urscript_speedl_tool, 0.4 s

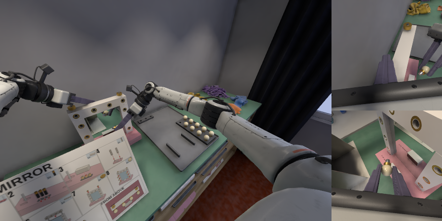R -239 392 443, -68 69 -25, -6 28 96, 30. L -370 276 499, 30 61 73, 92 0 -38, 0. Base. Head -30 33. Camera 566, 0 54 84, 100 0 0

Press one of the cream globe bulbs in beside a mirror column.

speedl(in_tool([0.021, -0.045, 0.107, 0.23, 0.20, 0.66]), a=5) # right
rq_move(216) # right
speedl(in_tool([0.000, 0.000, 0.000, 0.00, 0.00, 0.00]), a=5) # left
rq_move(255) # left
set_base([0.000, 0.000, 0.000])
set_head([0.00, 0.00])
